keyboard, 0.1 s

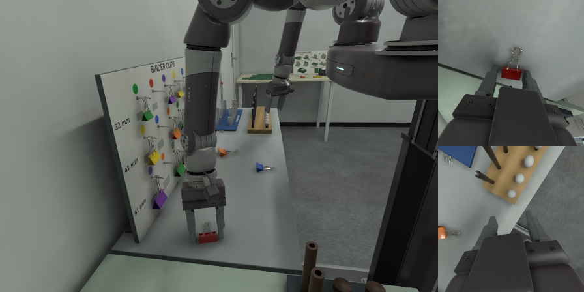R 238 292 1106, -13 97 22, 87 0 49, 63. L -49 407 446, 2 98 -20, 99 0 11, 55. Base. Camera 425, -2 39 92, 100 5 0

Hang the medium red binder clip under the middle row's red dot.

L> x32
